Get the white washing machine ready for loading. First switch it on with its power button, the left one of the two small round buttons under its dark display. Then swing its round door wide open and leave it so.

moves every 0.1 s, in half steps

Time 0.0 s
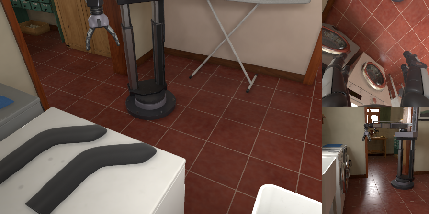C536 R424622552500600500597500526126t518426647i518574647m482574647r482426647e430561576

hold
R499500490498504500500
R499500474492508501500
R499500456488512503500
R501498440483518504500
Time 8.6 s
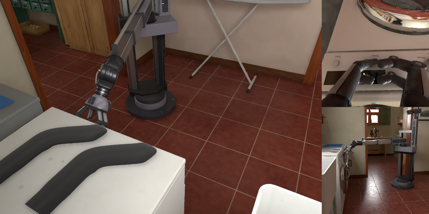C536 R419670447463568436587500450000t501501646i518512608m482511608r482489608e444628511

R495500491
hold
R500500500t499499500
R507500511
R517500528t498498501
R527500544t499499501
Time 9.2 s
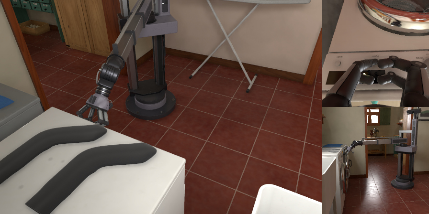C536 R420670449463568436587500450000t500500647i518512608m482511608r482489608e445628514

R523500539
R512500520
Rt501501499
hold
hold
Rt501495502i500501505m500501505r500499505
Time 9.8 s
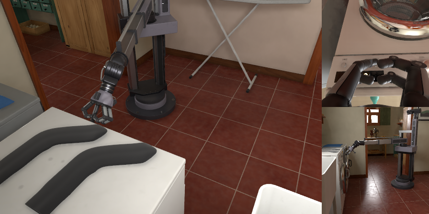C536 R423670454463568436587500450000t500500646i518512608m482511608r482489608e448628519

Rt504476507i500511523m500511523r500489523
Rt509453506i500536537m500536537r500464537
Rt514442500i500552531m500553531r500447531
Rt511455496i500546515m500547515r500453515
Rt506471493
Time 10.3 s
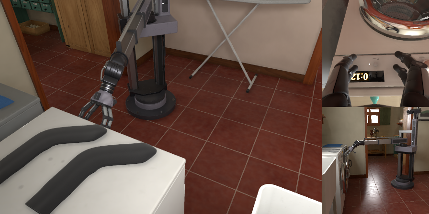C536 R423670454463568436587500450105t514439651i518560648m482561648r482439648e448628519

Rt505487495i500514498m500513498r500487498
hold
Rt502499499i500502499m500502499r500498499
R501508512504500497500t501506500i500493500m500494500r500506500
R498522530511500489500t500512500i500487500m500488500r500512500
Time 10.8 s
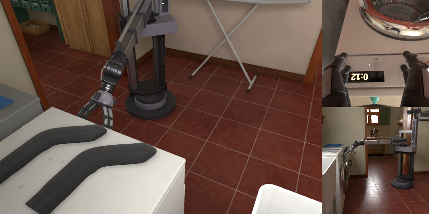C536 R423670455464569437586499450126t518429647i518571647m482571647r482429647e448628519

R496532548516498484500t500512500i500488500m500489500r500511500
R495538562521496478500t500509500i500489500m500489500r500510500
R493538572521496476500t500506500i500488500m500489500r500511500
R491538575523496475500t500504500i500488500m500489500r500511500
R494530566521496476500t500505500i500488500m500489500r500511500
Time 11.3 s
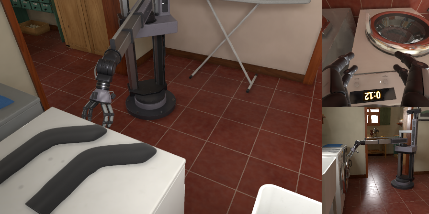C536 R422680472480584450587492451091t518444647i518551647m482552647r482448647e438628528

R494522552516496482500t500507500i500495500m500491500r500509500
R498514536511498489500t500508500i500496500m500496500r500504500
Rt500509500m500497500r500504500
R500502502t500501500i500493500m500494500r500506500
Rt500508500i500480498m500480498r500520498
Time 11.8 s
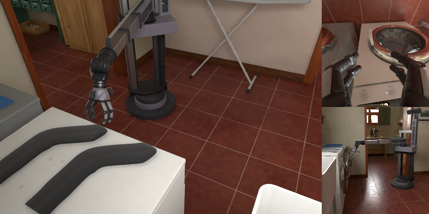C536 R422683480488589457587489452073t518454647i518543647m482543647r482457647e433628531

Rt500502500i500500499m500500499r500500499
R500502500t500505500i500499500m500499500r500501500
R500510500t500499500i500510501m500510501r500490501e498510502
R500520500e498520502
R500530500e498530500
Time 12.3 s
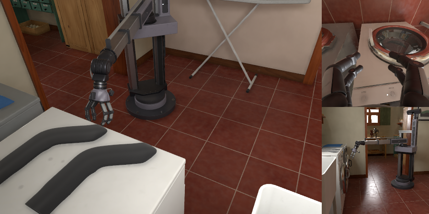C536 R422685480488589457587489452068t518457647i518541647m482541647r482459647e433630531

R500538500e498538500
R500546500e498542498
R500552500e497544496
R500558500e495546493
R500556500498500500500e497546496
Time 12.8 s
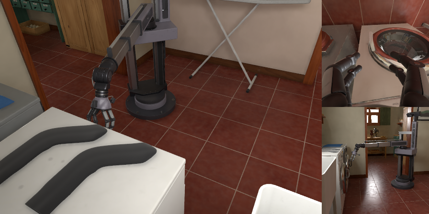C536 R422697480488590458587489452070t518457647i518543647m482543647r482457647e433641531

R500556500e496546498
R500554500e498544498
R500556500e498544496
R500556500e498544498
R500556500e498544498
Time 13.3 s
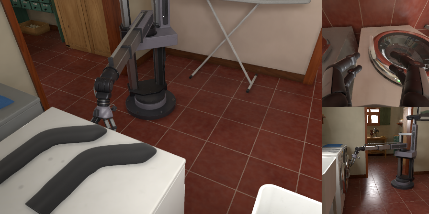C536 R422709480488590458587489452070t518457647i518543647m482543647r482457647e433654530

R500556500e498544498
R500556500e498546498
R500556500e498546498
R500554500e498546500
R500556500e498546498
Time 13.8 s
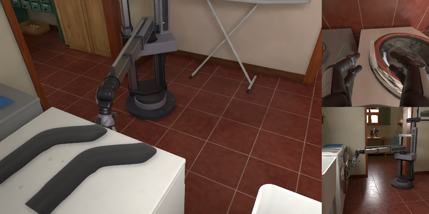C536 R422722480488590458587489452070t518457647i518543647m482543647r482457647e433666530

R500556500e498546498
R500556500e498546498
R500556500e498546498
R500556500e498544498
R500554500e498544498
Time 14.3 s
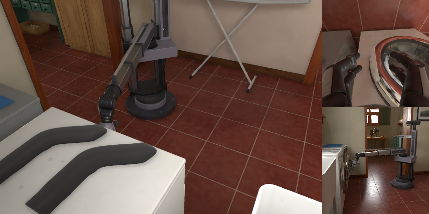C536 R422734480488590458587489452070t518457647i518543647m482543647r482457647e433679530

R500554500e500544500
R500552500e500546500
R500548500e500546504
R500538500e502540504
R500524500e500526502
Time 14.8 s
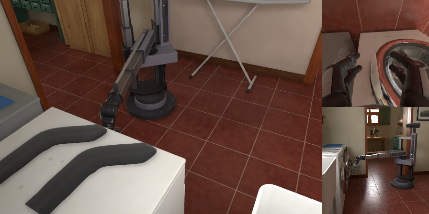C536 R422746480488589457587488452070t518457647i518543647m482543647r482457647e433691531

R500510500e500512500
hold
R500500500
hold
hold
R488500482t500505500i500495500m500495500r500505500
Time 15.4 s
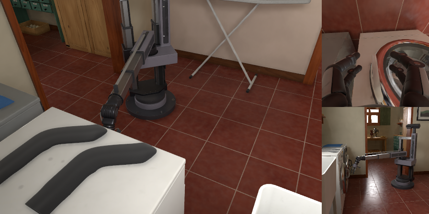C536 R421747480488589457587488452070t518457647i518542647m482543647r482457647e433692531

R478500463t500511500i500489500m500489500r500511500
R472502452t500512500i500488500m500488500r500512500
R473500456t500512500i500488500m500488500r500512500
R478500465t500513500i500488500m500487500r500513500
R485500474t500513499i500487499m500487499r500513499
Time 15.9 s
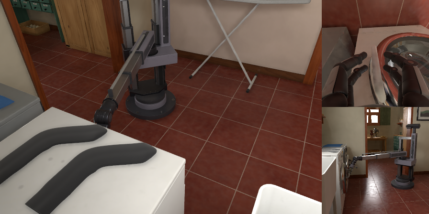C536 R415747469488589457587488452033t518476647i518525647m482525647r482475647e427692521

R494500487t500513499i500487499m500487499r500514499
Rt500511500i500488500m500488500r500512500
Rt500506498i500492497m500491497r500509497
Rt500501500i500499500m500499500r500501500
Rt500499500i500499500m500499500r500501500
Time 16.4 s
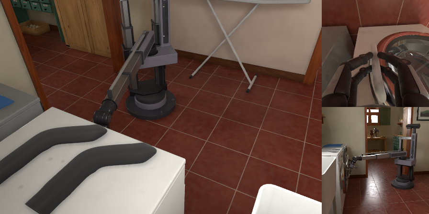C536 R415747468488589457587488452009t518488646i518513645m482513646r482488646e427692519

R503500504t500508497i500488496m500488496r500512496
R507500509500502498500t500501501i500500501m500499501r500501501
R516500518498506496500t500502500i500497499m500497499r500503499
R525500527498508496500t500506497i500490495m500487494r500512494
R541500543499510494500t500499501i500502502m500500501r500499501
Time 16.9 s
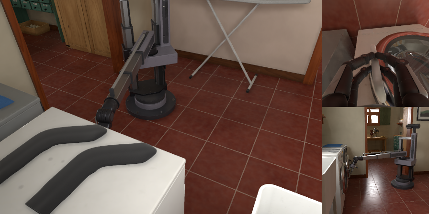C536 R418747472488589456585486449000t518493644i518505643m482507645r482493645e429692523

R552500555499514494500r500498501
R567500565499516492500i500505503m500505502
R578500568497516490500
R587500567497516490500m500501500
R591500565497518490500r500501500
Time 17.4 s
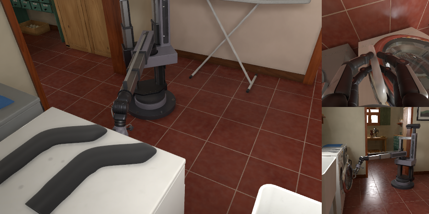C536 R438747490489589456575478437005t518490647i518511647m482511647r482488647e445692540

R594502558497518490500
R596500554497516490500
R599500548499514490500
R602500543499516490500
R604502537499516488500
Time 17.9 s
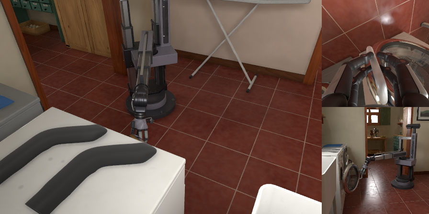C536 R464747503491589456562470427005t518489647i518511647m482511647r482489647e467692554

R605500533497514488500
R606500527497514488500
R606500521497514488500
R607500515499516488500
R609500511499516488500
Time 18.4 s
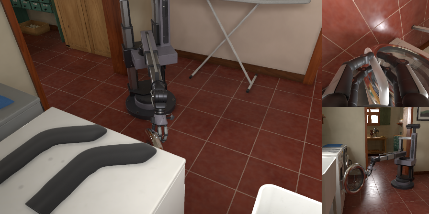C536 R492747510494589455548463420005t518489647i518511647m482511647r482489647e489692561

R610500503499514488500
R609500497499514488500
R608500491499514488500
R610500487499514490500
R611498481497516490500
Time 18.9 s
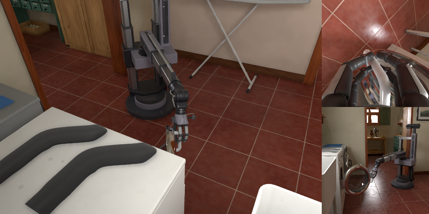C536 R521747508497589455533459415005t518489647i518511647m482511647r482489647e514692560

R608498477495516487500
R604496470495514487500
R603496464493514489500
R604494458493516489500
R600492456493516489500
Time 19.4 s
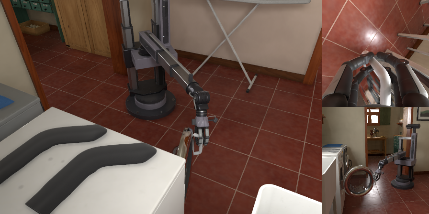C536 R549746500499587451515452414005t518489647i518511647m482511647r482489647e538693554

R595490449491516489500
R593490445491516489500
R592490439492516487500
R588490438489516489500
R585488432489516489500
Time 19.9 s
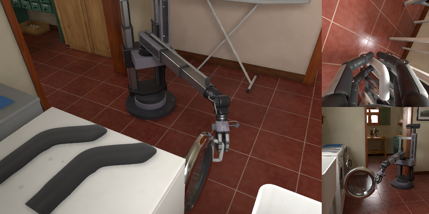C536 R574744484500583444497444417005t518489647i518511647m482511647r482489647e560692542

R579488427489516489500
R576486423487516488500
R570486422487516488500
R562486425489514491500
R553488432491512491500
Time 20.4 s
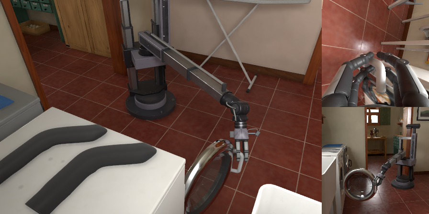C536 R592740464500577437480438424005t518489647i518511647m482511647r482489647e579692527

R539488444491510493500
R527490457493508495500
R518492470494506497500
R513496479496504498500
R507498491
